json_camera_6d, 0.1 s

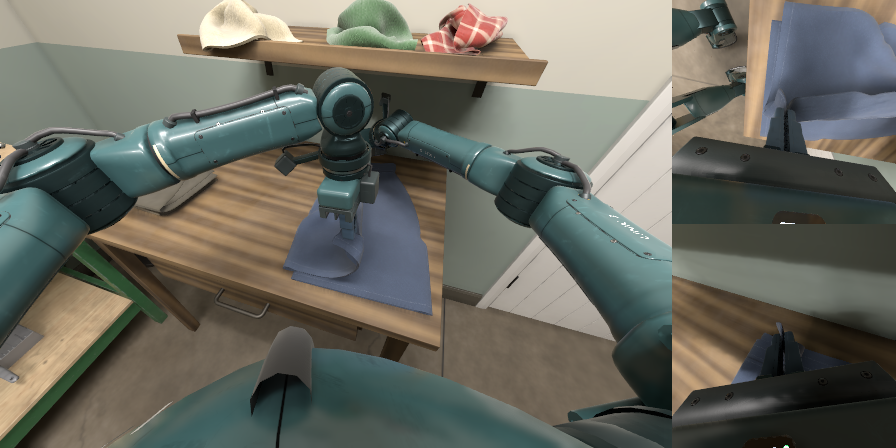R 84 -241 748, -23 -15 96, 96 -21 20, 5. L 23 10 430, 8 72 69, 32 -67 67, 3. Base. Head -9 46. Camera 1212, 0 -70 -72
{"right": {"position": [0.084, -0.241, 0.748], "rotation": [-0.170, -0.966, -0.195, 0.957, -0.209, 0.199], "gripper": 0.005}, "left": {"position": [0.023, 0.010, 0.430], "rotation": [-0.945, -0.165, 0.283, 0.317, -0.674, 0.667], "gripper": 0.003}, "base": [0.000, 0.000, 0.000], "head": [-0.152, 0.799]}

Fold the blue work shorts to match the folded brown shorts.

{"right": {"position": [0.086, -0.240, 0.749], "rotation": [-0.170, -0.966, -0.196, 0.958, -0.208, 0.198], "gripper": 0.000}, "left": {"position": [0.029, 0.014, 0.429], "rotation": [-0.943, -0.185, 0.275, 0.325, -0.674, 0.663], "gripper": 0.001}, "base": [0.000, 0.000, 0.000], "head": [-0.152, 0.799]}
